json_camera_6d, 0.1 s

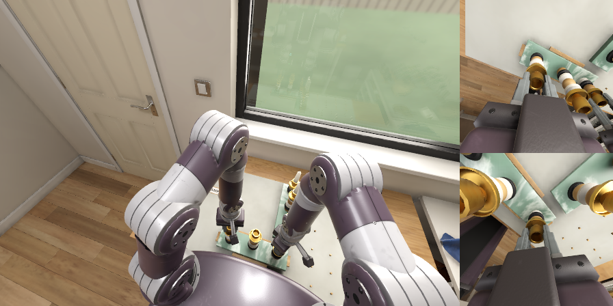R 191 358 708, 0 68 73, 77 -47 44, 29. L 1 291 729, 0 68 73, 100 4 -3, 29. Base. Camera 900, 0 -68 -74
{"right": {"position": [0.191, 0.358, 0.708], "rotation": [-0.644, -0.562, 0.519, 0.765, -0.471, 0.439], "gripper": 0.029}, "left": {"position": [0.001, 0.291, 0.729], "rotation": [0.054, -0.732, 0.680, 0.999, 0.041, -0.035], "gripper": 0.029}, "base": [0.000, 0.000, 0.000]}

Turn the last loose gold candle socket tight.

{"right": {"position": [0.191, 0.357, 0.710], "rotation": [-0.218, -0.720, 0.660, 0.976, -0.158, 0.149], "gripper": 0.017}, "left": {"position": [0.002, 0.289, 0.730], "rotation": [0.513, -0.628, 0.585, 0.859, 0.379, -0.345], "gripper": 0.017}, "base": [0.000, 0.000, 0.000]}
